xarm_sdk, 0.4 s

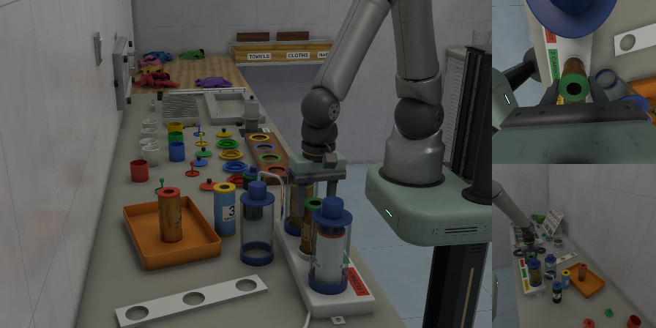R 350 207 146, 0 0 -100, 100 8 0, 54. Base. Camera 635 1209 660, -12 -92 -37, -99 13 0
arm.set_servo_cartesian([349.9, 207.1, 146.0, -180.0, -0.1, 94.7])
arm.set_gripper_position(414)
base.move(0.0, 0.0, 0.0)

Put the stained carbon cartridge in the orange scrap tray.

arm.set_servo_cartesian([349.9, 207.1, 170.8, -180.0, -0.1, 94.8])
arm.set_gripper_position(336)
